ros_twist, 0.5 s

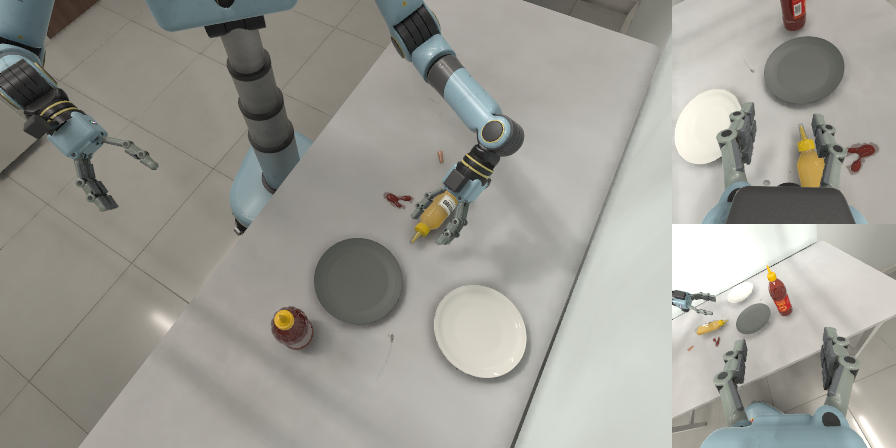R 455 -227 1048, 72 50 -48, 43 -87 -26, 90. L 598 317 879, 41 -62 -67, -90 -37 -21, 71. Camera 857 78 1612, -40 6 -92, 22 97 -3

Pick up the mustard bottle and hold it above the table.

right_twist: {linear: {x: 0.000, y: 0.000, z: 0.000}, angular: {x: 0.00, y: 0.00, z: 0.00}}
right_gripper: {position: 0.090}
left_twist: {linear: {x: -0.018, y: 0.053, z: -0.045}, angular: {x: 0.54, y: 0.43, z: 0.07}}
left_gripper: {position: 0.096}
